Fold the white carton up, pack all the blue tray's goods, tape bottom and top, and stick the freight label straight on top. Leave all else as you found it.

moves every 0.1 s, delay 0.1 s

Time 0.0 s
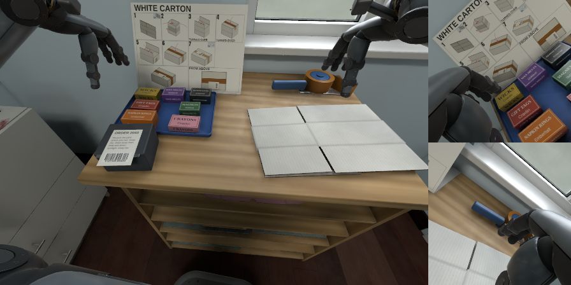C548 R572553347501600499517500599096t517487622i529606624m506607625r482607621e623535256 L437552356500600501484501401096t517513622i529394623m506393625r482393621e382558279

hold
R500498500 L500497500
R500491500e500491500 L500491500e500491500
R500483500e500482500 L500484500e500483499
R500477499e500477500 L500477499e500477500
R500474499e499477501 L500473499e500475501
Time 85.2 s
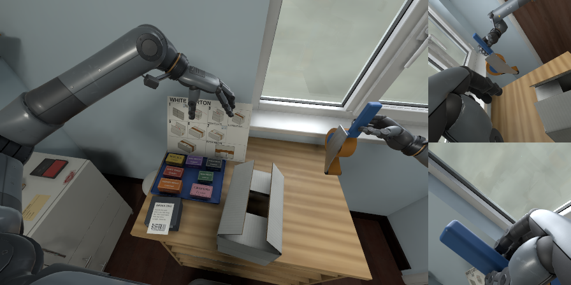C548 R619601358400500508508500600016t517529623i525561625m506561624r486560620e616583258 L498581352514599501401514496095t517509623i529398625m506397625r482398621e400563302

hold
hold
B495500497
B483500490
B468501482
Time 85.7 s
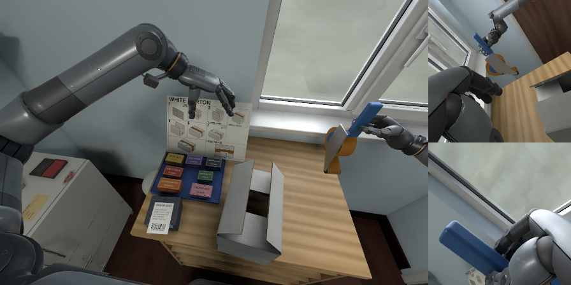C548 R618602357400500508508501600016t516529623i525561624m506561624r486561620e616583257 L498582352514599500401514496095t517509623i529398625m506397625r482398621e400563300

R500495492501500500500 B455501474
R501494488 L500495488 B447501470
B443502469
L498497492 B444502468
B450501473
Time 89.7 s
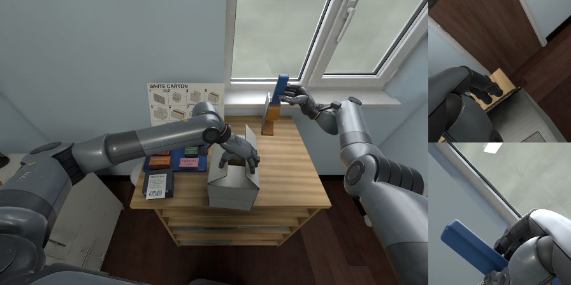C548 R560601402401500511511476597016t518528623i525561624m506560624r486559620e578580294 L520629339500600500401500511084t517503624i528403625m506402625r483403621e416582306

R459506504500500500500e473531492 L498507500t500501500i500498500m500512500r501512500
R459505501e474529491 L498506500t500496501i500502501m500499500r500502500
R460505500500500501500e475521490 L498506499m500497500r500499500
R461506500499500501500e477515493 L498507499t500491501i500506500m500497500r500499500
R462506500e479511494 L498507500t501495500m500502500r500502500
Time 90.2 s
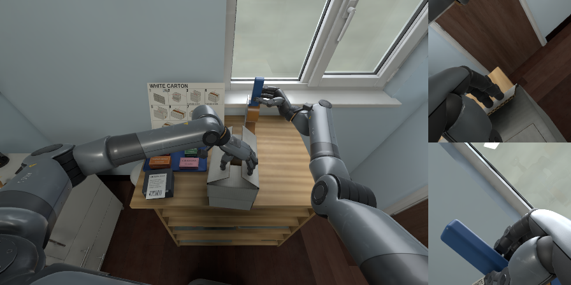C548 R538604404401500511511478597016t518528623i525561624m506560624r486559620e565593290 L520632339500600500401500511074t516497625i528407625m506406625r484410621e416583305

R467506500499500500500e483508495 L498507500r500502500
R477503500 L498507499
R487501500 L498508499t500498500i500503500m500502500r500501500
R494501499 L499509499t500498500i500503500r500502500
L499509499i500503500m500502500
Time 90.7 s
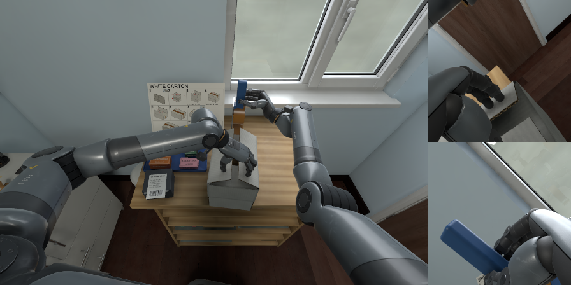C548 R527606404401500511511479597016t518528623i525561624m506560624r486559620e559595289 L520635339501600500401501511065t517492624i527412625m506409624r484413621e416584305

L498510500t500497500i500503500m500503500r500503500
L498510500t501496500i500504500m500504500
Rt501532487 L498511500t501495499i500504500m500504500r500503500
L498511500t501493499i500505500m500505500r500503500
L498512500t501492499i500506500m500506500r500504500
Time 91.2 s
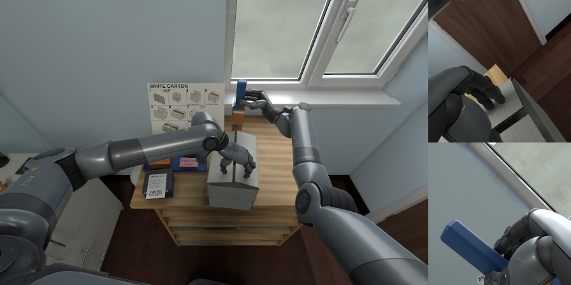C548 R527606404401500511511479597016t517528623i525561624m506560624r486559620e559595289 L519638339501600500401501512059t517488624i527415625m506412624r484417621e416586304

L498512499t501490499i499508499m500507500r500504500
L498512499t501489499i499509499m500508500r500504500
L498511499t501488499i499510500m500508500
L499509500t501487499i499509500m500509500
L499508500t501487498i499508499m500509499
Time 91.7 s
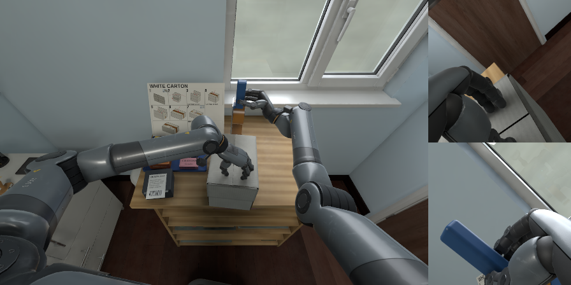C548 R527606404401500511511479597016t517528623i525561624m506560624r486559620e559595289 L519640339501600500401501511040t517479623i526423625m506421624r485422621e416587304

Lt501487497i499510498m500507499
Lt500490498i499507499
Lt500498500i500502500m500501500
R501499501 Lt499506502i500497501m500498501
Lt499509502i500495501m500496501
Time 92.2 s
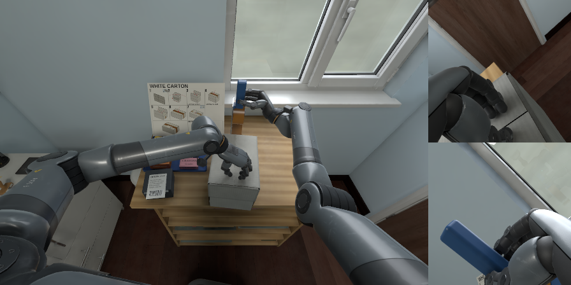C548 R527606404401500511511479597016t517528623i525561624m506560624r486559620e559595289 L519641339501600500401501511023t518469621i526431623m506428623r485422621e416587304

Lt499510502i501494501
Lt499511502i501493501
Lt499511502m500497501
R500501501t500532487 Lt499511502
Li500496501
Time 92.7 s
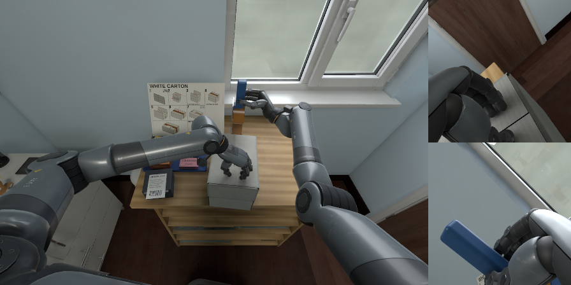C548 R527607404401500511511479597016t517528623i525561624m506560624r486559620e559595290 L519641339501600500401501511030t518473622i526427624m506425624r485422621e416587304

R500500501
R500499501 Lt499509502
Li500496501m500498501
hold
R499500499500500500500 Lt499508501
R498500496499500500500 Lt499508501
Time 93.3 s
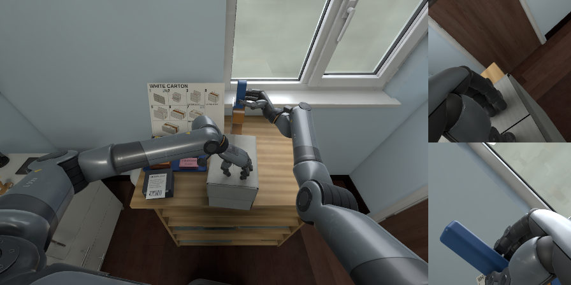C548 R527607404401500511511479597016t517528623i525561624m506560624r486560620e559595290 L519641339501600500401501511034t518475623i526426624m506424624r485422621e416587304

R497500493496500500500e498516487
R496499492494500501500e500519484
R496499493492500502500e502516485
R498499496489500502500e507512488
R500499498487500502500e512508491
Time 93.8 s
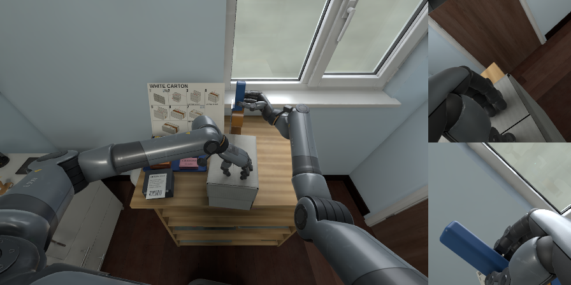C548 R526606400401500512512493599016t515528623i525560624m506560624r486561621e560603282 L519641339501600500401501511035t518476623i526426624m506424624r485422621e416587304

R502500499486500502500e514505493
R502500500485500502500t505533487i499484493e516502496
R502500500484500502500e517500497
R501500499487499502500t509533487i499487494m500487493r500492497
R501500499490499502500e511499499
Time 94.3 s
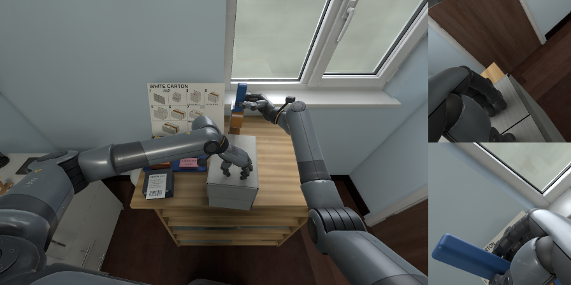C548 R527607400401500512512517598016t509527623i524557623m506562625r486567622e567604280 L519641339501600500401501511035t518476623i526426624m506424624r485422621e416587304

R500500500493500501500t513534487i499489495
Rt514534487i499490496
R499499500
R499497500t516534487i499491496e506498500
R500495499e509497500
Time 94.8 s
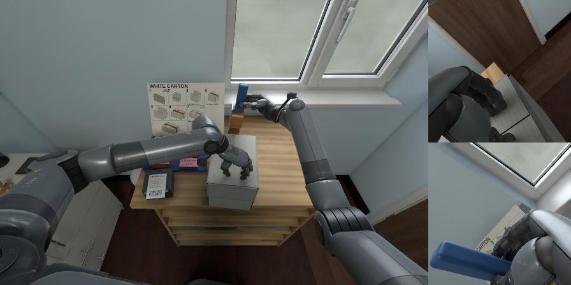C548 R527607400401500512512523597016t508527623i524556623m506562624r486569622e570604280 L519641339501600500401501511035t518476623i526426624m506424624r485422621e416587304

R500493499t517534487r500489496e509497500
R500493499e509498500
R499492500t518535487r500489496e508497501
R500491500e506497501
R500491500t518535486r500490497e504498501
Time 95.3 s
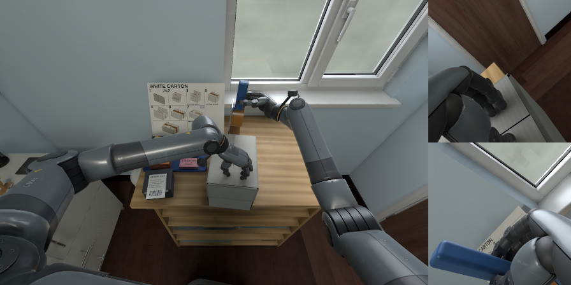C548 R527603400401500512512522597016t510527623i524556623m506562624r485569622e574603280 L519641339501600500401501512035t518476623i526426624m506425624r485422621e416587304

R500492499
R500492499t519535486r500490497
R500492499
R500492499498499500500
R500493498t520536486i499491497m500485493r500490496
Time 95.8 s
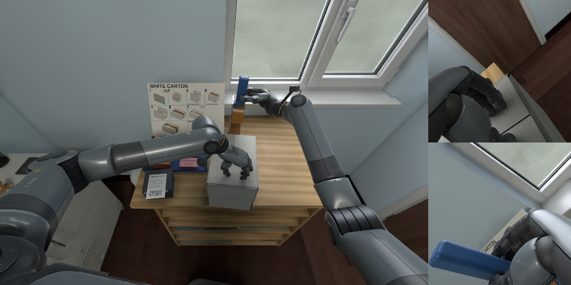C548 R527599399401500512512522597016t511527623i524556623m506562624r485569622e575602280 L519641339501600500401501512035t518476623i526425624m506425624r485422621e416587304

R500493497498500501500
R499494497499500501500
R499494497t520536485i499490496r500491497
R499494496500500500500
R500495494503500500500
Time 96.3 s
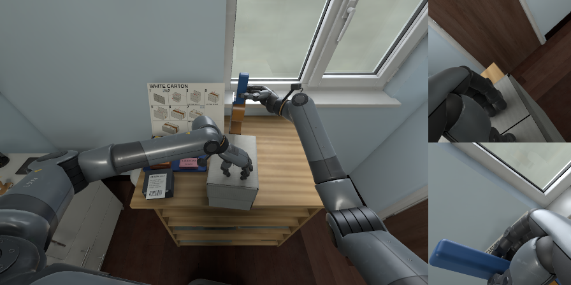C548 R526596398401500512511518598017t513527623i524557623m506563624r485569621e575603278 L519641339501600500401501512035t518476623i526425624m506425624r485422621e416587304

R500497491508500499500
R499498488514500498500r500492497
R498500487517500498500
R499500486517500498500e497510489
R499500486517500498500t514534486i499486495r499495499e502507489
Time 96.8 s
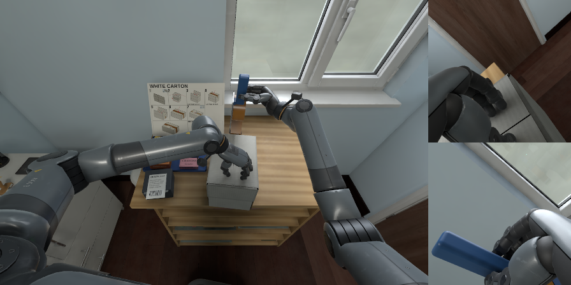C548 R526595393401500511511492599017t518528624i525560624m506562624r486566620e573609273 L519641339501600500401501511035t518476623i526425624m506424624r485422621e416587304

R499500486517500498500e504506491
R499499485513500499500t510533486i499484494r499497499e506506490
R498497484509500499500r499497499e506507488
R498497483505500499500e504507486
R498498482502499500500t507532487r499498500
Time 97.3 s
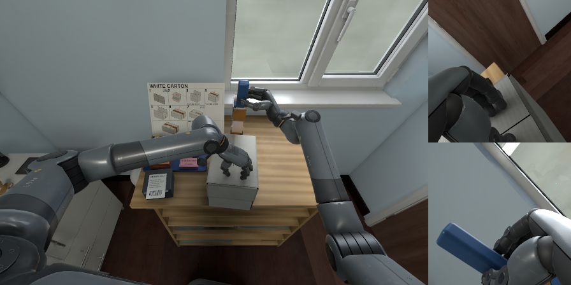C548 R525594383401500512511464593016t522528624i525561624m506561624r486563619e575613267 L519641339501600500401501511035t518476623i526425624m506424624r485422621e416587304

R498499483500499500500
R498501485
R498502487
R498501488
R498501488
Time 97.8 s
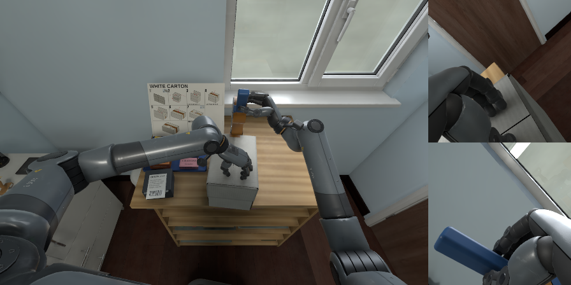C548 R524594375401500512511463592017t519528624i525560624m506562624r486565620e576616260 L519641339501600500401501511035t518476623i526425624m506424624r485422621e416587304

R498501489
R498502490t509533486i499486494r500495498
R499502492
R500504493
R500504493
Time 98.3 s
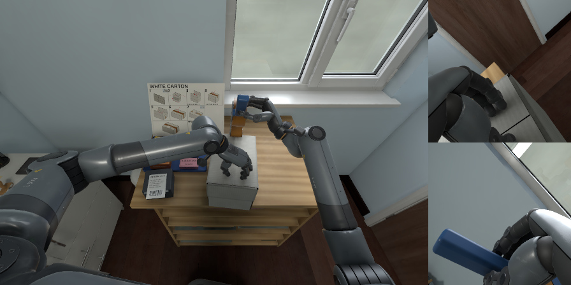C548 R523593370401500511511462592017t519528624i525560624m506562624r486566620e577618255 L519641340501600501401501511035t518477623i526425624m506424624r485422621e416587304

R499504493
R499504493498500500500
R499504492t508533486m500484492r500496499
R499504491
R499504491498500500500
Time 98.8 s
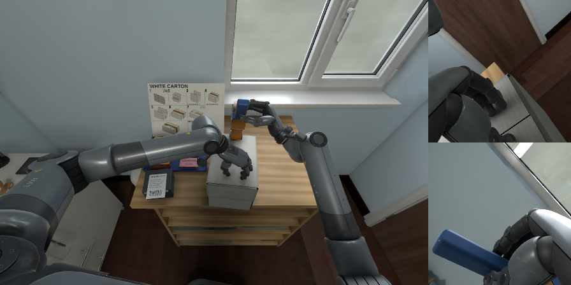C548 R522593364401500511511462592017t518528624i525559624m506562624r486566620e578620250 L519641339501600501401501511035t518477623i526425624m506424624r485422621e416587304

R499504490
R499504490
R499504490498500500500
R499504490
R499504491
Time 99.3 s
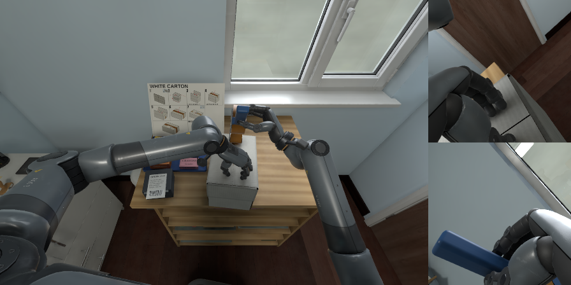C548 R522594359401500512511462592017t517528624i525559624m506562624r486566620e578621244 L519641339501600501401501511035t518477623i526425624m506424624r485422621e416587304

R500503493
R500504496498500500500
hold
R500503501
Rt508534486i499488495r500495499
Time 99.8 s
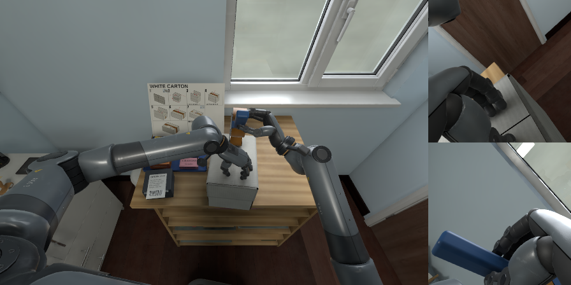C548 R521594355401500512511461592017t517528624i525559624m506562624r486567620e578622242 L519641339501600501401501511035t518477623i526425624m506424624r485422621e416587304

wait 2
L496501500
L494494501499500499500
R500504500 L483491509499500492500m500499500
R500504498 L468492518498500484500t500502500
R499504495498500500500 L457497523497500479500
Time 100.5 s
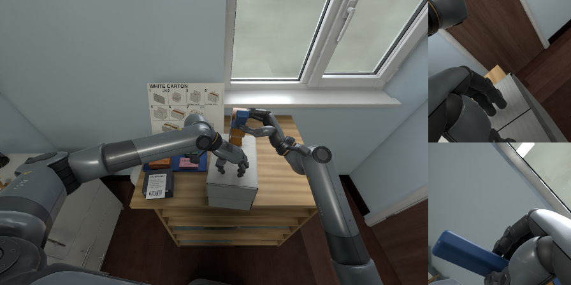C548 R521594355401500512511461592017t517528624i525559624m506562624r486567620e578622241 L512638343512599499401512511044t517483624i526423625m506423625r485422621e408586300

R498504492 L454500525497500477500
R498504489499500500500 L463505521498500480500
R500504488 L477511514499500487500
R501503488 L490516507499500494500
R501504489 L498517502e504506499
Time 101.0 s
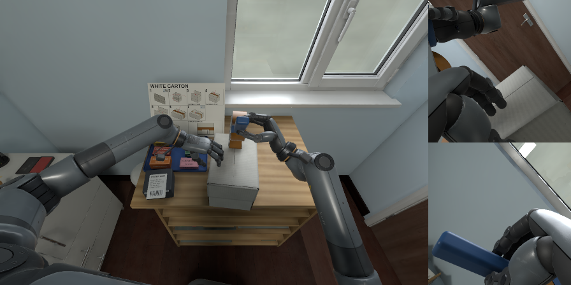C548 R521594349401500512511460591017t517528624i525559624m506563624r486567620e578623235 L497641351540591496409541511044t517484624i526423625m506422625r485422621e404592290

R500504488 L500515500e503503501
R499504488 L500510501e502502500
R498503488
R499504490499500500500 L499507501
R500505491 Lm500503501
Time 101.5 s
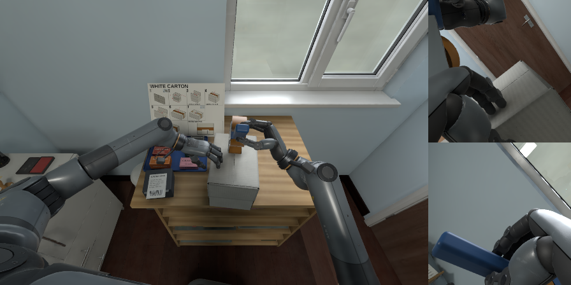C548 R520595342401500512511459591017t516528624i525559624m506563624r486567620e578623229 L497644352541591496410542511046t517484624i526422625m506420624r485422621e404593291

R500504490
R499504489 Lm500504501
R499505488499500500500
R499505488 Lm500505500
R499505488499499500500
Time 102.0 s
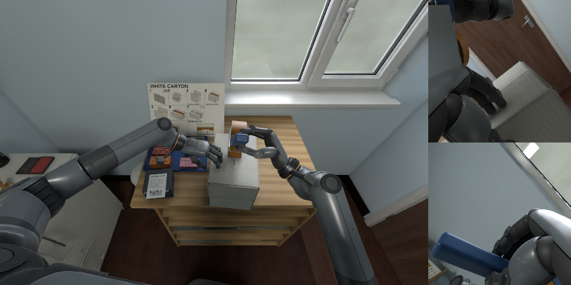C548 R519595335401500512511458590017t516528624i525559624m506563624r486567620e577623222 L497644352542591496410542511046t517484624i526422625m506420625r485422621e404593291

R499506488499499500500 Lm500506500
R499506488500500500500
R499506487i499489496m500483491r500494498 Lm500507500
R499505487499500500500
R499505487 Li500501499
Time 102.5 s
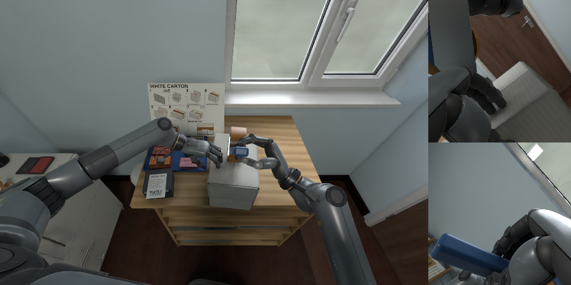C548 R518596327401500512510455588017t516528624i525559624m506563624r486568620e575623214 L497644352542591496410542511046t517484624i526423625m506421624r485422621e404593291

R499506488499500500500 Lm500507500
R499506487 Li500499500m500508500
R499505487499500500500
R499505488500500500500 Li500499501
R499506488 Lm500508500
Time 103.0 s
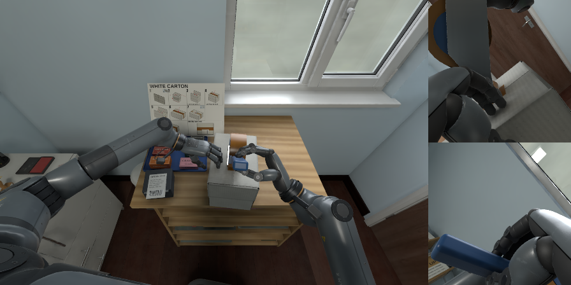C548 R517598319401500512511452587017t515528624i525559624m506563624r485568620e572622206 L497644352542591496410542511046t517484624i526422625m506421625r485422621e404593291

R499506488499499500500
R499506487500499500500
R499506487500500500500
R499506488500500500500 Lm500508499
R498506488500500500500
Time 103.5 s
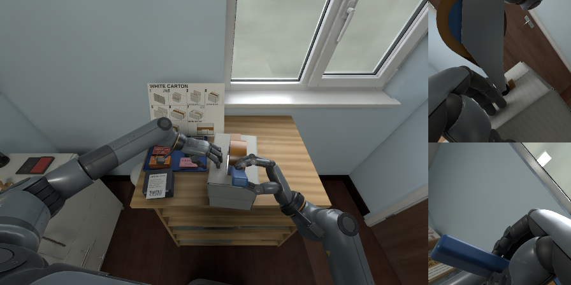C548 R516599310401500511510447584017t515528624i525559624m506563624r485569620e568620198 L497644352542591496410542511045t517484624i526422625m506422625r485422621e404593291

R499505488500500500500t511534486e499493486
R499505487500500500500
R499506487501500499500
R499506488
R498506488500500500500
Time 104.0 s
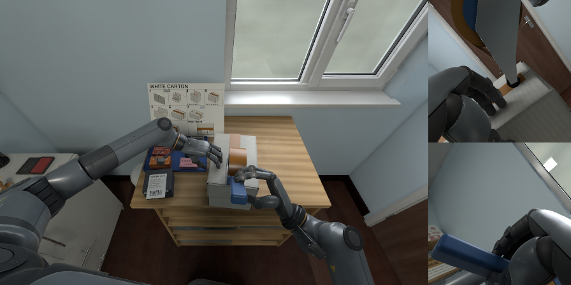C548 R515601303401500512510443582017t516528624i525559624m506563624r485569620e565617191 L497644352542591496410542511045t517484624i526422625m506423624r485422621e404593291

R498505488501500500500
R499505488
R499505488499499500500
R499504488500499500500
R499503489
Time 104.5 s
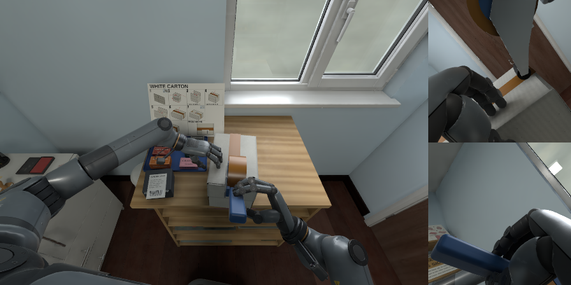C548 R514602295401500511509439579017t516528624i525559624m506563624r485568620e562613184 L497644352542591496410542511045t517484624i526422625m506423624r485422621e404593291

R499504489
R498503489
R498503489498500500500
R498501489500500500500t502532487i499483494r500500501
R499502490502500500500t492532487i499481493m500495497r500500501
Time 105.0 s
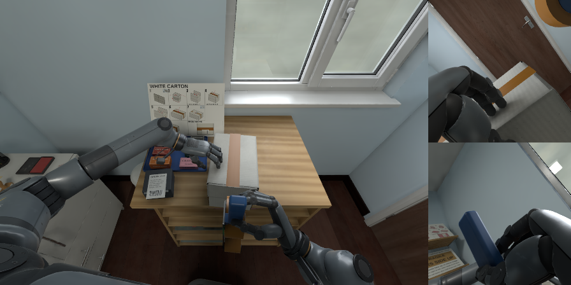C548 R514604288401500512509440580013t530529623i525563625m506554620r486562619e560608178 L497644352542591496410542511045t517484624i526422625m506423624r485422621e404593291

R499506494505500500500
R499511499508500499500t493532487r500498500
R500513503510500499500e503509510 Lm500506500
R500515504511500499500t493532486e511510513
R500512503514500498500e507511514
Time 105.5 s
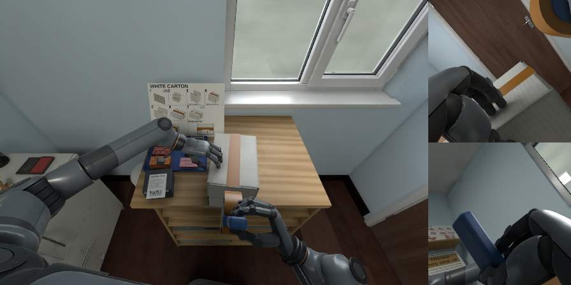C548 R513610286401500512509429570014t526529624i525563625m506556621r486561619e560610180 L497644352542591496410542511045t517484624i526422625m506422624r485422621e404593291

R500507502517499498500t492532486m500492496r500499500e505511516
R500503503520499497500e511511519
R500501503522500497500
R501501503523500497500t492532486r500499500
R500501502523500497500e505512520
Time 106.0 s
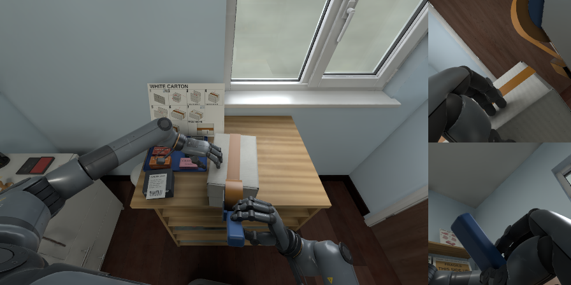C548 R513612287401500512504407536015t524529624i525563625m506556621r486560619e562617190 L497644352542591496410542511045t517484624i526422625m506423624r485422621e404593291

R500500502522500498500t491532486m500492497r500499500e512510520
R500500502521500498500e512508520
R500500503517500498500
R500500503512500498500t489533486i499482493m500494497r500499500
R500500503507500499500t487533486i499483494m500495498
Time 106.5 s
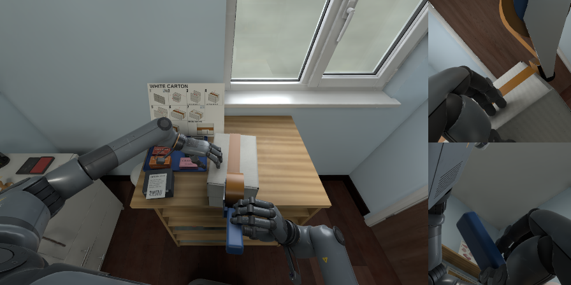C548 R513612287401500512501400508014t527528624i525563625m506554621r486559619e566620198 L497644352542591496410542511045t517484624i526422625m506422624r485422621e404593291

hold
Rt485533485m500496498r500499500 Lm500506500
hold
Rt484533485r500499500
R500499503503500499500
R500498503504500499500t483533485m500496499r500499500
R500497503505500499500
